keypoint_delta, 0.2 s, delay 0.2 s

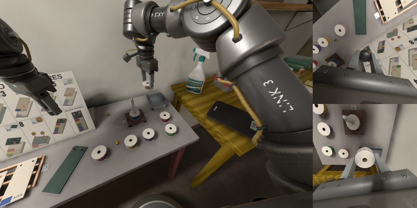R -44 269 472, 0 100 0, -61 0 79, 54. L -349 245 251, 0 100 0, -94 0 34, 30. Base. Camera 446, 0 66 75, 100 0 0

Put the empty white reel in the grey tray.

R539564548487500498512500500 L500500500508500498493500503 B500500500
